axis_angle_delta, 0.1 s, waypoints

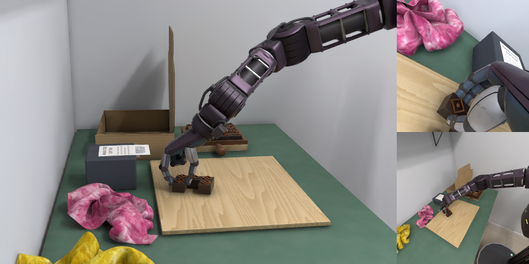R 637 -26 818, 0 0 -100, 96 -28 0, 22, tips 13 22 104, 20 57 105, 5 57 105, -8 34 53, -18 33 47. Base. Camera 749 1040 1224, -14 -95 -27, -99 14 1

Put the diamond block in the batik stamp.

position: -0.1 0.0 2.9; gripper: 0.8; thumb: 0.2 1.8 -0.6; index: -0.1 -1.0 -0.2; middle: 0.0 -0.7 -0.3; ring: 0.0 0.0 -0.1; little: 0.1 0.0 -0.2
base: 0.0 0.0 0.0
